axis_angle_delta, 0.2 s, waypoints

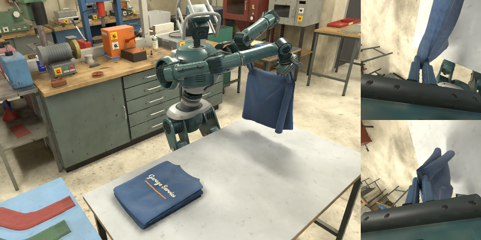R 500 206 1204, 0 47 -88, 0 -88 -47, 8. L 256 204 1202, 1 47 -88, 1 -88 -47, 7. Base. Camera 1243 -1026 1724, -71 52 -48, 61 79 -4

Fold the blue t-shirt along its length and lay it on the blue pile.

right position: 0.0 0.0 0.1; rotation: 0.99 0.11 0.00 0.1; gripper: 0.7
left position: 0.0 0.0 0.1; rotation: 1.00 -0.07 -0.01 0.1; gripper: 0.6
base: -0.1 -1.7 0.0
